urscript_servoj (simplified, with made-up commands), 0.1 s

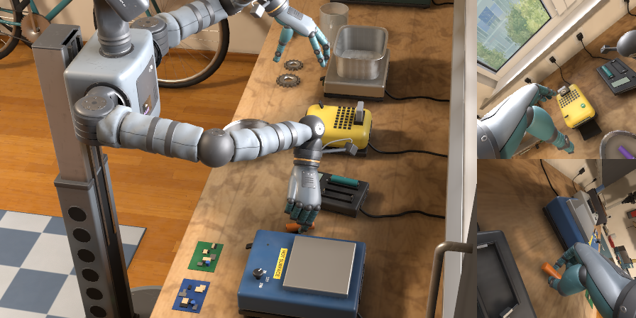R joints 85 8 -101 58 -113 109 -65, 503 -136 878, -26 -9 -96, 32 -95 0, 5, tips 16 32 124, 16 60 126, 7 45 63, -10 43 56, -22 42 51. L joints 89 58 -53 115 -106 101 -131, 443 216 1105, 0 0 -100, -100 0 0, 96, tips 15 12 123, 21 -106 124, 4 -106 125, -13 -107 122, -28 -104 102. Torso joints 711. Camera 728 -1485 2102, -21 77 -60, 97 23 -5
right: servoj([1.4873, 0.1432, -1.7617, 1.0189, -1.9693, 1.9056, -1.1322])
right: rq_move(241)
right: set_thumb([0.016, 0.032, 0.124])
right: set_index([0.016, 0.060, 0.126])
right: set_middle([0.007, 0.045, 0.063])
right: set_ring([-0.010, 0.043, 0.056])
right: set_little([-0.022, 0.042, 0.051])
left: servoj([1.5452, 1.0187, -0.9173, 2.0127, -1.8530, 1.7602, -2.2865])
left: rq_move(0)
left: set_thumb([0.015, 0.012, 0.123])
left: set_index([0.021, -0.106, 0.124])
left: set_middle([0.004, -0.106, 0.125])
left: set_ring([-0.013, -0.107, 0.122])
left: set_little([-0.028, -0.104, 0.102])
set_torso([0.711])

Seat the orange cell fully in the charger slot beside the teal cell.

right: servoj([1.4802, 0.1459, -1.7593, 1.0118, -1.9664, 1.9008, -1.1317])
right: rq_move(255)
right: set_thumb([0.016, 0.037, 0.123])
right: set_index([0.016, 0.055, 0.125])
